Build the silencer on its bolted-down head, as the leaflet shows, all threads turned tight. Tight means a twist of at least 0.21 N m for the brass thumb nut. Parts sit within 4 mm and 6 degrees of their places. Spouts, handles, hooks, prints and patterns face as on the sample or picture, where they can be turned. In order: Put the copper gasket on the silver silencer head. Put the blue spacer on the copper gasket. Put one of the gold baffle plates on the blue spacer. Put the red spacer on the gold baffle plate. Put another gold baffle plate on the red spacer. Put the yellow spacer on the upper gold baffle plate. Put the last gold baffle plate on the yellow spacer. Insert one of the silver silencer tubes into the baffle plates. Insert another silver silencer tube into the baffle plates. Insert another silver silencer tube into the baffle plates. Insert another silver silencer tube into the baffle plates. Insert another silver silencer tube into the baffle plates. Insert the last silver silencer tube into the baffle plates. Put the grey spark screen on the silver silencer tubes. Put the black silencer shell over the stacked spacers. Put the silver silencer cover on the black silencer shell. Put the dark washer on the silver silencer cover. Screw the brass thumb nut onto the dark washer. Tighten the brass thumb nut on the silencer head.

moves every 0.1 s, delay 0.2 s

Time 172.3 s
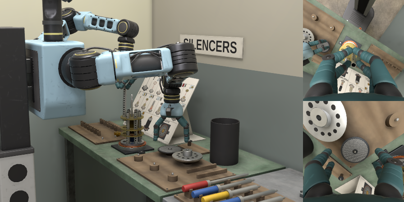C511 R516609643500600500402500517099t519442631i519558631m481558631r481442631e518530570 L469564667490598484414500551000t519505631i519491631m481487631r481514631e408502714

hold
R499502499 L499500498
R498506500 L498502497
R497515500 L497508495
R496523501 L496514495e503500499
R496528500 L497521496502500499500
R497528500 L498526497505500497500
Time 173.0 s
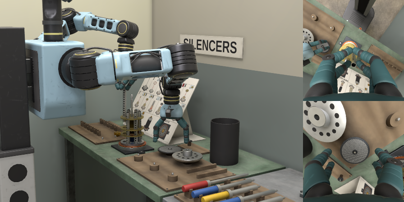C511 R515612643500600500402500517099t519442631i519558631m481558631r481442631e518532571 L469566666490598483414500550000t519505631i519491631m481487631r481514631e409503714

R499520499 L499529498510500494500
R499512499 L499530498514500492500
L498529498517500490500
L498527498518500489500
L498526498517500489500e516486484
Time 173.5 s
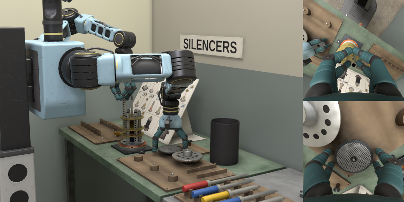C511 R514621644500600500402500517099t519442631i519558631m481558631r481442631e518536573 L468578666498600497414499550000t519505631i519491631m481487631r481514631e412501712

L498524498514500491500e518488483
L499523498510500494500
L499520499
L499515499
L499509500
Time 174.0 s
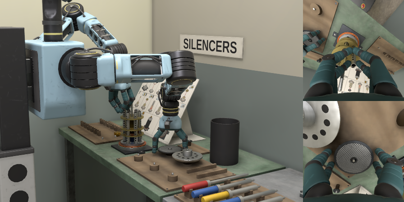C511 R514621644500600500402500517099t519442631i519558631m481558631r481442631e518537573 L468588666508598515413500550000t519505631i519491631m481487631r481514631e419498707

hold
L499501499
hold
hold
R499501500t500513500i500489500m500488500r500511500 Lt500500499i500502499r500497499
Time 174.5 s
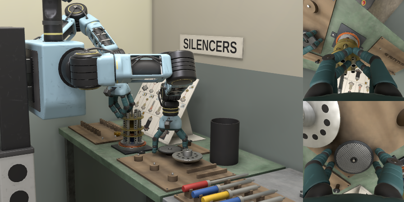C511 R514621644500600500402500517099t519442631i519558631m481558631r481442631e518537572 L468591666509598516413500550000t519505631i519491631m481487631r481514631e420498707

Lt500506500i500497500m500500499r500500499
Rt500512500i500489500m500488500r500511500 Lt500513500i500491500m500496500r500503500
Ri500491500m500495500r500510500 Lt500513500i500489500m500495500r500504500
Ri500497500m500496500r500502500 Li500492501m500495501
Rt500508501i500490501m500488501r500508501 Lt500504500
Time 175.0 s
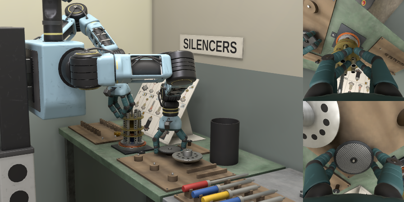C511 R514621644500600500402500517080t519453631i519549631m481549631r481451631e518537573 L468591666509598516413500550010t519513631i519487630m481485631r481515631e420498707

Rt500512500i500483500m500481500r500515500 Lm500499500
Rt500512500i500482500r500516500
Rm500482500 L499497499
R500499499 L498492497t500499500i500501500
R500497499 L494482492
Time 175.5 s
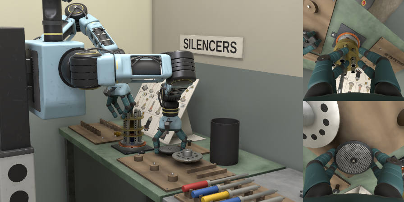C511 R514621644500600500402500517077t519454631i519547631m481548631r481453631e518537573 L468591666509598516413500550021t519519631i519482631m481482631r481518631e420498707

R499492499 L490473486500499500500
R497481501 L484471485500493500500
R494467503 L479476489499485500500e486487496
R488452508 L475488505497470501500e479493504
R481441513 L472500523495456501500e470502513
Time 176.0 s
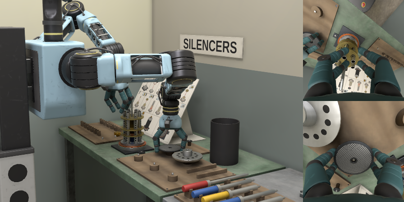C511 R514618644500600500402500517077t519454631i519547631m481548631r481453631e518534572 L465583662509598517412500547020t519518631i519482631m481482631r481518631e416494706

R475433518e493467512 L472510538494445501500e463523529
R471430521 L474515547494441501500e457547541
R469428522 L483521553494440500500e456565544
R468428522 L492528559494441499500e456572537
R467431523 L503534563495443498500e462566526
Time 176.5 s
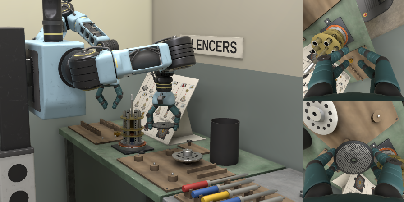C511 R506593650500600500402500518077t519454631i519547631m481548631r481453631e515521576 L455584673499599511401500483019t519518631i519482631m481482631r481518631e400505717

R464437524 L510538566497445497500
R459455528 L514540566498447497500
R454473531 L515540562499451496500e490528504
R455493531 L511539549500462497500e496522503
R459504527 L508536534501474497500
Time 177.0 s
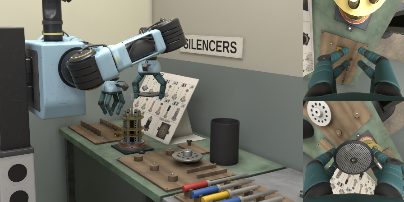C511 R489568662501600500402501517077t519454631i519547631m481548631r481453631e507511587 L458600701497600500449498414019t519518631i519482631m481482631r481518631e389525724

R471508519 L504527517501486498500
R482507510 L502517507
R492504504 L501508501
hold
hold
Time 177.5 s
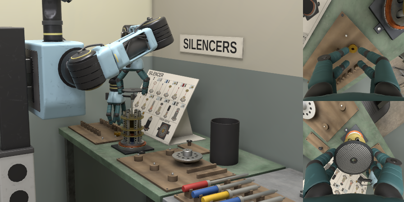C511 R478570670500600499402500518077t519454631i519547631m481548631r481453631e500512596 L460610710499600499471499404019t519518631i519482631m481482631r481518631e389530725

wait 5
L500499498
hold
hold
hold
R499500498
R500501498
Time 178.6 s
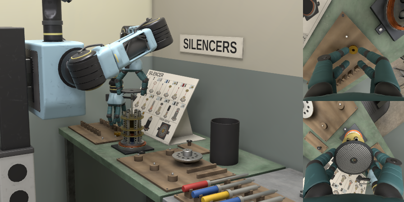C511 R478570670500600500402500517077t519454631i519547631m481548631r481453631e500513597 L460611710500600500471500404019t519518631i519482631m481482631r481518631e389530725

R500506498
R500511498
R500518498
R499525498
R499533498
R500539498
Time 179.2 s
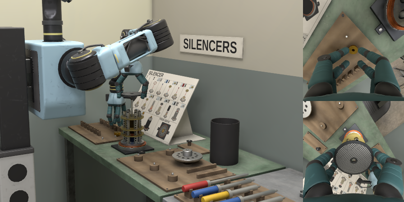C511 R478575670500600500402500517077t519454631i519547631m481548631r481453631e501515597 L460611710500600500471500404019t519518631i519482631m481482631r481518631e389530725

R500535498
R500527498
R499516498
R499509499
hold
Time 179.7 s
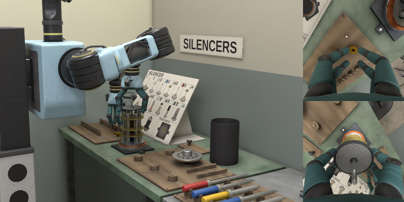C511 R478589670500600500402500517077t519454631i519548631m481548631r481453631e502520598 L460611710500600500471500404019t519518631i519482631m481482631r481518631e389530725

hold
hold
R500499498t499511500i501483500m501482500r501514500
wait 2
Rt500506500i501492500m501491500r501507500
Rt501500500i500501500m500499500r500501500
Rt500498500i500502500m500502500r500498500
Rt500496500i500504500m500504500r500496500
Rt500489500i500510500m500510500r500490500
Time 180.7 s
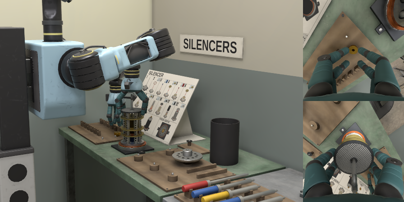C511 R478589670500600500402500517081t519453631i519550631m481549631r481452631e502521598 L460611710500600500471500404019t519518631i519482631m481482631r481518631e389530725

Rt500481500i500518499m500519499r500480499
Ri500514500m500514500r500485500
Rt499492500
Ri500502500
hold
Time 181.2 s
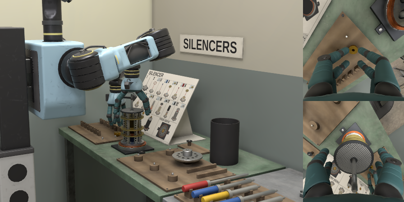C511 R478589670500600500402500517112t518434631i519566631m481566631r481434631e502521598 L460611710500600500471500404019t519518631i519482631m481482631r481518631e389530725

R500498499
R500495499
R500485498
R502471497500501500500
R508455495
R516443491501501500500
R524437487501502500500
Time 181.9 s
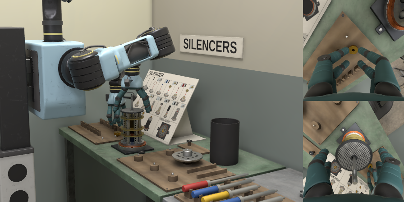C511 R478584670500600500402500518112t518434631i519566631m481566631r481434631e502517597 L460611710500600500471500404019t519518631i519482631m481482631r481518631e389530725

R531435483501502500500
R539442479502504500500
R548455475504507499500
R557471470506510498500
R564485467508513497500
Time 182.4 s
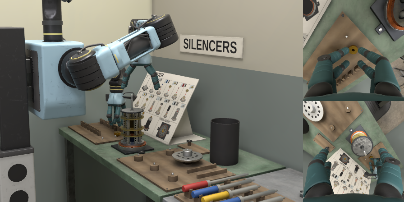C511 R490559664500600502402500521112t518434631i519566631m481566631r481434631e506508586 L460611710500600500471500404019t519518631i519482631m481482631r481518631e389530725

R569494464508515497500
R570499463508516496500
R571500463508516496500
R571500463508516495500
R570501463508516495500
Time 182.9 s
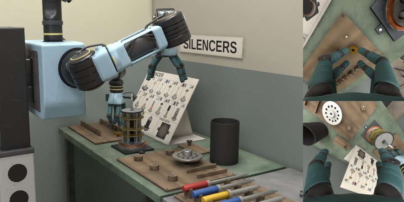C511 R517554652505599513408500539112t518434631i519566631m481566631r481434631e514509566 L460611710500600500471500404019t519518631i519482631m481482631r481518631e389530725

R570502464508516494500
R566511466507515495500
R561523469506512495500e504513475
R553538473504508496500
R545550477502505497500
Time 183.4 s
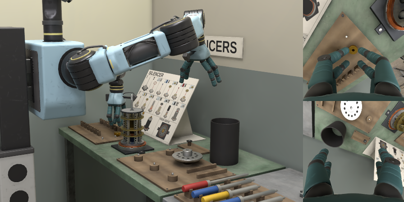C511 R549557637516596522420499560112t518434631i519566631m481566631r481434631e516514551 L460611710500600500471500404019t519518631i519482631m481482631r481518631e389530725

R535554482501503498500
R524551487
R514540492
R505526496
R500514498
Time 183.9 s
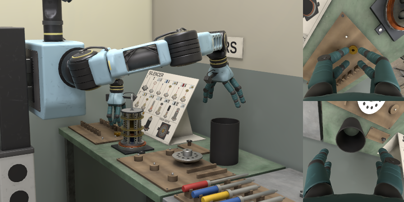C511 R563575630519595524423500564112t518434631i519566631m481566631r481434631e518523547 L460611710500600500471500404019t519518631i519482631m481482631r481518631e389530725

hold
hold
hold
hold
hold
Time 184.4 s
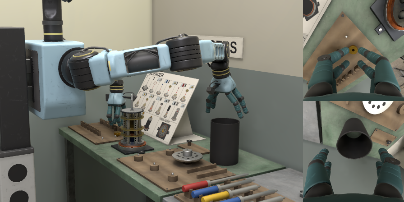C511 R564580629519595524423500564112t518434631i519566631m481566631r481434631e519524547 L460611710500600500471500404019t519518631i519482631m481482631r481518631e389530725

hold
R499499500
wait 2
R499502500
R498506499
R497515499
R496523498
R497528498
R497528498500501500500
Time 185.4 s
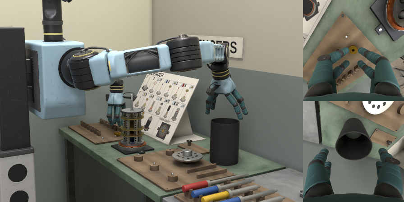C511 R563584629519595524423500564112t518434631i519566631m481566631r481434631e519526547 L460611710500600500471500404019t519518631i519482631m481482631r481518631e389530725

R498521499
R498512499
R499505499
hold
hold
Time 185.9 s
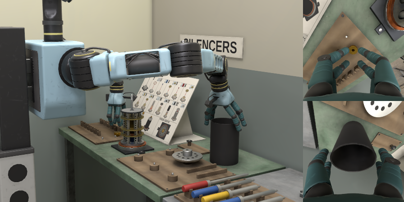C511 R563592629519595523423500564112t518434631i519566631m481566631r481434631e519529547 L460611710500600500471500404019t519518631i519482631m481482631r481518631e389530725

hold
Rt500506500i500494500m500494500r500506500
R499500500t500512500i500488500m500488500r500512500
Rt500511500i500488500m500488500
Rt500511500i500489500m500489500r500511500
R499500499t500499500i500501500m500500501r500499500
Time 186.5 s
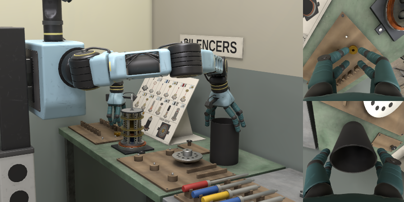C511 R563592629519595523423500564100t518442632i519559632m481559631r481441632e519529547 L460611710500600500471500404019t519518631i519482631m481482631r481518631e389530725

Rt500510502i500484503m500483503r500516503
Rt500523502i500465501m500464501r500534501
Rt500532499i500452495m500451495r500548496
hold
hold
hold
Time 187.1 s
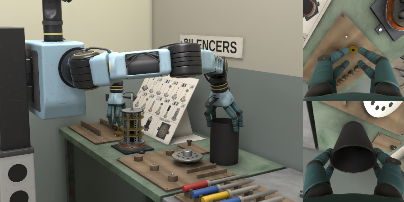C511 R563592629519595523423500564090t519447632i519553632m481554632r481447632e519529547 L460611710500600500471500404019t519518631i519482631m481482631r481518631e389530725

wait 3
R499498499
R498493499
R495482501
R490470504501499499500
R476459511501497499500
R461453517501496500500
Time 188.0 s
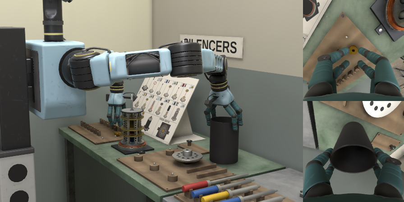C511 R562589630519595523423500564090t519447631i519553632m481554632r481447632e519527547 L460611710500600500471500404019t519518631i519482631m481482631r481518631e389530725

R449451523500495500500e496476508
R443451526500494500500e495473512
R439452528500493500500
R438452529500493500500
R438453529500493501500
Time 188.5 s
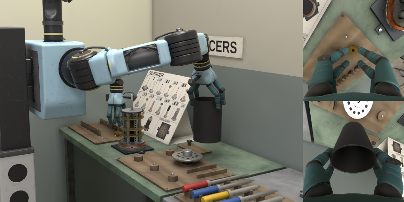C511 R540568640518595525418500558090t519447631i519553632m481554632r481447632e517518549 L460611710500600500471500404019t519518631i519482631m481482631r481518631e389530725

R438453529500493501500
R438453529500493501500
R437452529500493500500
R437452528500493500500
R437453528501493500500
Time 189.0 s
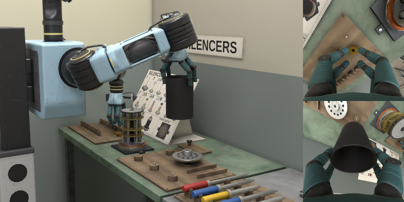C511 R518551651516595526414500551090t519447631i519553632m481554632r481447632e514508560 L460611710500600500471500404019t519518631i519482631m481482631r481518631e389530725

R437455528501494501500
R437459529501494501500
R437472529i501454495m501454495r501546496
R438487528500497500500i501454495m501454495r501546496
R449508522i501454495m501454495r501546496
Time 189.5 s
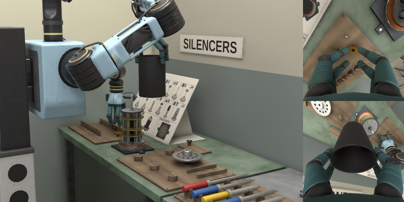C511 R492535663513595528410500544090t519447631i519553632m481554632r481447632e505498575 L460611710500600500471500404019t519518631i519482631m481482631r481518631e389530725

R463524515i501454495m501454495r501546496
R480536507i501454495m501454495r501546496
R491539501i501454495m501454495r501546496e504509505
R498532499i502454495m502454495r502546496
R499520498i502454495m502454495r502546496
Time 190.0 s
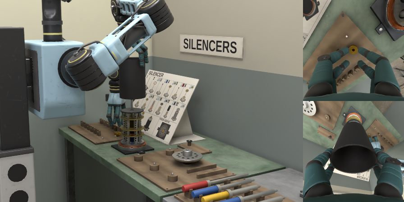C511 R477544670513595527409501543090t519447631i519553632m481554632r481447632e500498584 L460611710500600500471500404019t519518631i519482631m481482631r481518631e390530725

R499509498i502454495m502454495r502546496
Ri502454495m502454495r502546496
Rt499530500i502454495m502454495r502546496
Ri502454495m502454495r502546496
Ri502454495m502454495r502546496
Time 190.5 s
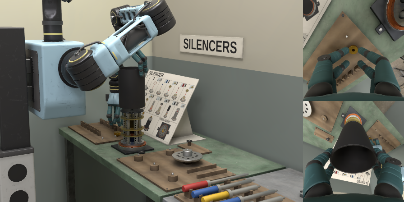C511 R477550670513595528409500542090t519447632i519553632m481554632r481447632e501499584 L460611710500600500471500404019t519518631i519482631m481482631r481518631e389530725

Ri502454495m502454495r502546495
Ri502454495m502454495r502546495
Ri502454495m502454495r502546496
R500498497i502454495m502454495r502545496
Ri502454495m502454495r502545496
Rt498531499i502454495m502454495r502546496
Ri502454495m502454495r502546496
Ri502454495m502454495r502545495
Ri502454495m502454495r502545496
Ri502454495m502454495r502545496
Ri502454495m502454495r502545496
R499499498i502454495m502454495r502545496
R499502498500500501500i502454495m502454495r502545496
R499506499499500501500i502454495m502454495r502545496
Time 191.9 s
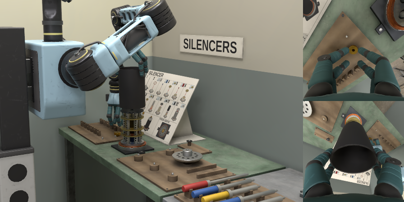C511 R478550670513595528409500542090t519447631i519553632m481554632r481447632e501499584 L460611710500600500471500404019t519518631i519482631m481482631r481518631e389530725

R499511499i502454495m502454495r503545496
R499516499i503454495m503454495r503545495
R499524498i503454495m503454495r503545495
R499534498i503454495m503454495r503545496
R499545497i503454495m503454495r503545496
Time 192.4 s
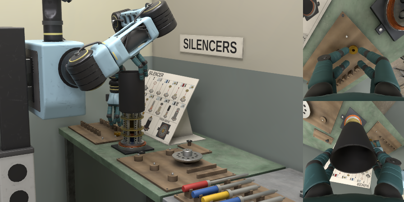C511 R477555670512596527409500542090t519447631i519553632m481554632r481447632e502501585 L460611710500600500471500404019t519518631i519482631m481482631r481518631e389530725

R499553498i503454495m503454495r503545496
R499555498i503454495m503454495r503545496
R499553498i503454495m503454495r503545496
R500544497i503454495m503454495r503545496
R499532497i503454495m503454495r503545496
